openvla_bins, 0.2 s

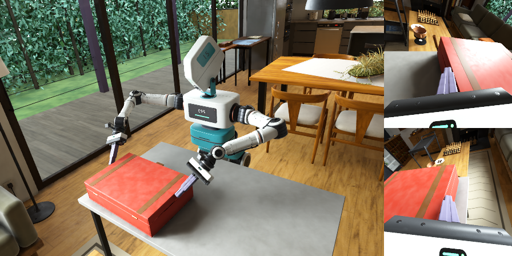R -444 195 1431, -7 90 -44, -79 22 58, 0. L -60 298 1166, -68 73 -2, -67 -61 43, 0. Base. Camera 1672, -7 -89 -45

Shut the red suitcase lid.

129 130 130 130 129 127 0 129 130 130 129 128 127 4 128 128 128
